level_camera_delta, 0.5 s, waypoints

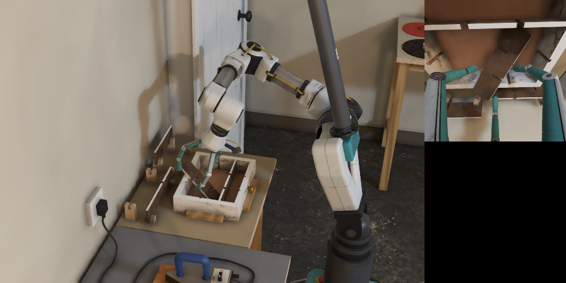R -64 1229 1733, -39 91 10, -67 -21 -71, 98, tips 0 -55 200, 48 28 199, -48 28 199. Camera 2112, 0 53 85, 100 0 0

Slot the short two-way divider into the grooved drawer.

R499503500500500500491t500504499i495497500m505497500
